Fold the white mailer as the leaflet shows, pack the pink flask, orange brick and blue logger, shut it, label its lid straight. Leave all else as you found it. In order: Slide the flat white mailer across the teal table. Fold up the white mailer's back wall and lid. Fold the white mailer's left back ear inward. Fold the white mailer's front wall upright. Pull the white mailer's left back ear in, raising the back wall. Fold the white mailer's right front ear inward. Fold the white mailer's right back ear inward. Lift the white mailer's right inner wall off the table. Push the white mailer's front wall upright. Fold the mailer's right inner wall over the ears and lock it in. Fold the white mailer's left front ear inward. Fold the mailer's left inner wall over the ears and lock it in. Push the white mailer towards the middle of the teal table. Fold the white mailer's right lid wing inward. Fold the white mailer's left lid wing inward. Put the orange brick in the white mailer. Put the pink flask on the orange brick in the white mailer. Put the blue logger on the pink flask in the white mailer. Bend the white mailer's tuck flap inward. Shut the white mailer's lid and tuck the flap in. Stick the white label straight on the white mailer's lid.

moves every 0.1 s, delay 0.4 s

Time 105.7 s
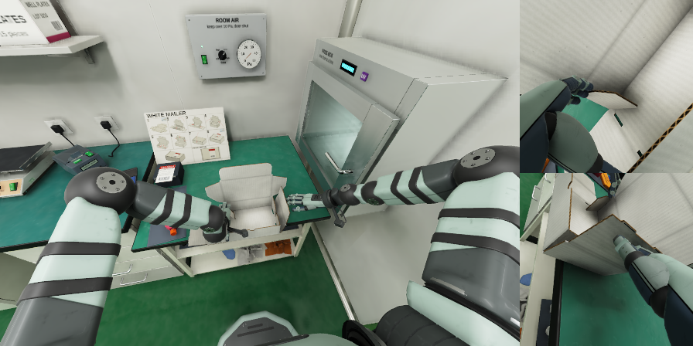C546 R544650341494600502409494540025t547587563i522620582m503628585r485621582e593548296 L467660335499600508510508401081t512531589i517390590m504389591r490389588e431559295

Ri499500500m501501500
Lm498510505
R500500499500500500500
Rm501500500
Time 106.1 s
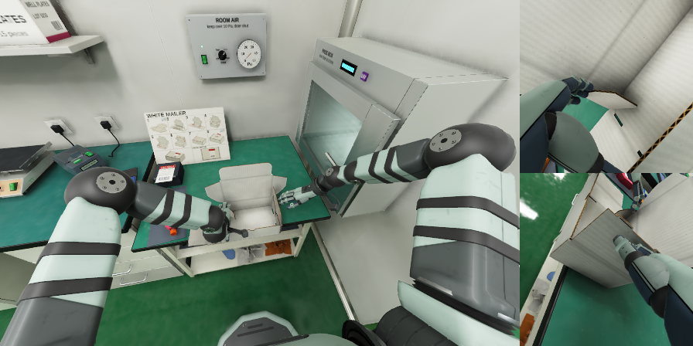C546 R539646344509600497402510519025t547587563i524621581m503628586r485621582e580542301 L467660335499600508510508401081t512531589i517390590m504389591r490389588e431558295

Rm501501499 Lt501499500
R498499500
R498499499
Rm501500499 Lm499508505
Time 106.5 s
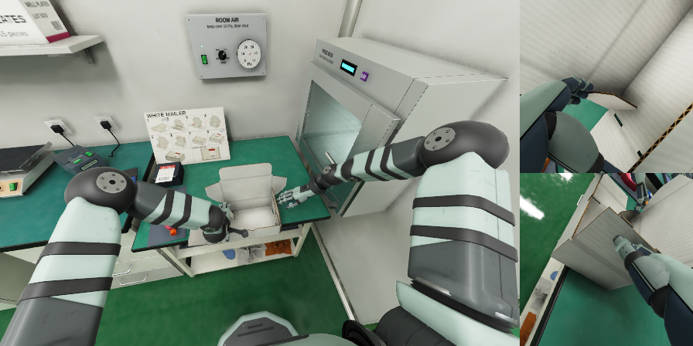C546 R539646344510599497402511518025t547587563i523620581m503629586r485621582e577541302 L467659335499600508510508401081t512531589i517390590m503390591r490389588e431558295

R498500500m501501498
R498500500m501501499 Lm499507505
Rm501501499
hold
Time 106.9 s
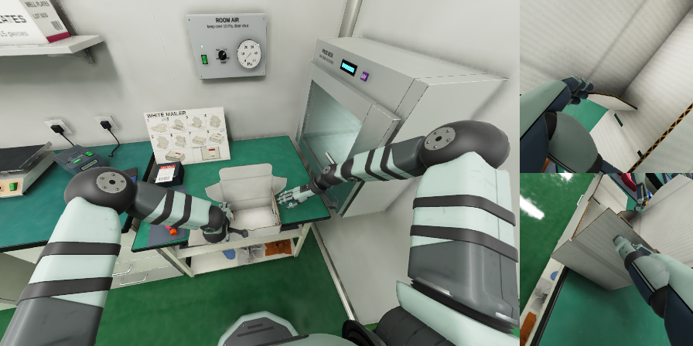C546 R539645344510599497402511518025t547587563i523620581m503629586r485621582e577541302 L467659335499600508510508401081t513531588i517390590m503390591r490389588e431558295

Rm501500499
Rt501500500i500499501m500499500 Lt501499501
Rt513489506i499494507m500496504r500500501
Rt519465521i497487513m500487511r501493507 Lm500507505
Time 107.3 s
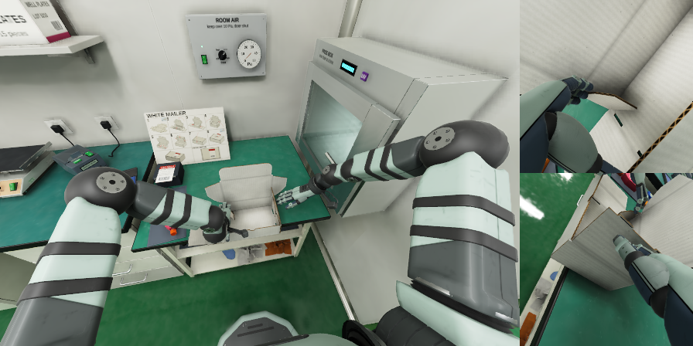C546 R539645344510599497402511518025t547587563i523620581m504629586r485621582e577541302 L467659335499600508510508401081t513531588i517390590m503390591r490389588e431558295

Rt506440535i496475520m500472517r502485513
Rt473424536i496474517m500469515r504473517 Lt500500501
Rt454432523m500476508r503482511
Rt459457508m500486503r502485507
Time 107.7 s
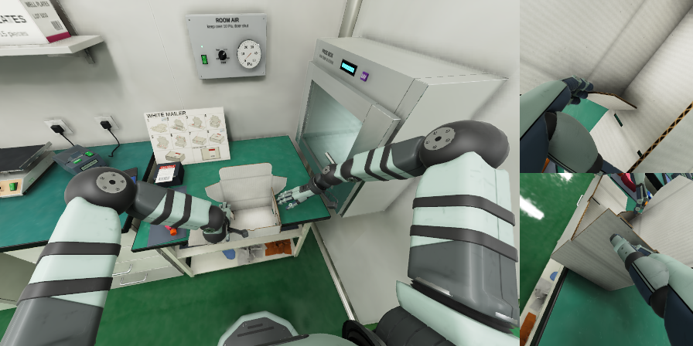C546 R539645344510599497402510518027t553582566i522617585m504626588r485622582e577541302 L467659335499600508510508401081t513531588i517390590m503389591r490389588e431558295

Rt477477498m500492501r501492503 Lm499509506
Rt490491498m500495501
R498499500t493502500i500494501m500496500r500494501
R496498500500499502500t495509501i500490502m500495500r500492500
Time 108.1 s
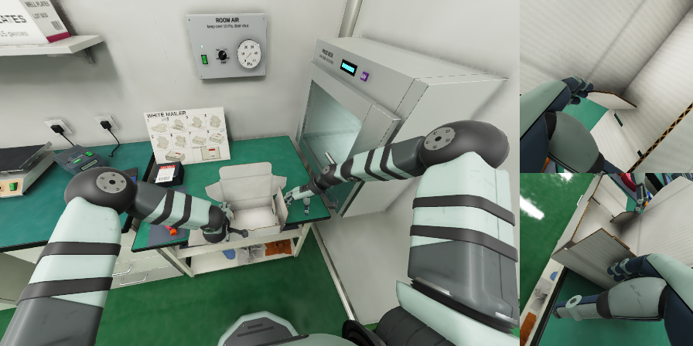C546 R539645344510599497402511518076t531504606i518591604m504593605r489597600e577541302 L467660335499600508510508401081t513531589i517390590m504388591r490389588e431558295

R492497501501499504500t497512501i500488501m500493500r500490500 Lm499510506
R488496503501499506500i500490500m500491500r500490500 Lm499511506
R484495503501499508500t500506500i500497500m500495500r500494500
R482496503502499510500t500503499i500497500m500496500r500494500
